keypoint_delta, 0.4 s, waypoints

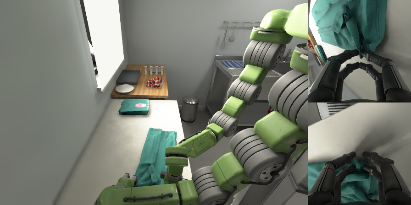R 80 693 344, -1 100 0, -34 0 -94, 14, tips 18 -15 147, 18 15 146, -18 16 146, -18 -18 147. L -103 678 379, 10 74 66, -25 66 -71, 0, tips 19 9 144, 18 -7 143, -18 -5 142, -18 5 142. Base. Camera 711, 0 53 85, 100 -1 0

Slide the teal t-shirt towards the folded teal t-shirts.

R499503495496499487506499514t500508500i500492500m500493500r500507500 L500500500501497503498503497t500476486i500531480m500530480r500470480 B500499500
